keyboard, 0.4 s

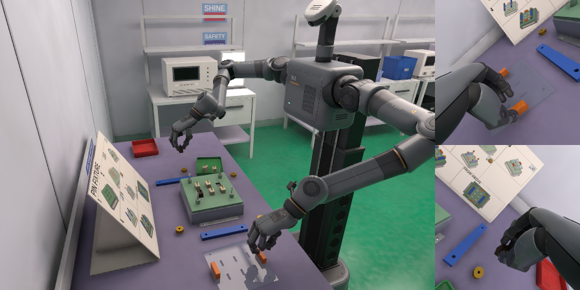R -156 538 1124, -12 99 -4, -90 -13 -41, 11, tips 17 33 123, 25 61 124, 6 60 125, -14 43 56. L 131 619 631, -12 99 -3, 95 13 30, 24, tips 17 -27 124, 25 -67 124, 6 -67 124, -13 -41 66. Camera 1521, 0 43 90, 100 0 0

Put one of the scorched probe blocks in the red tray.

R> a40 f5 w44 q2 x11
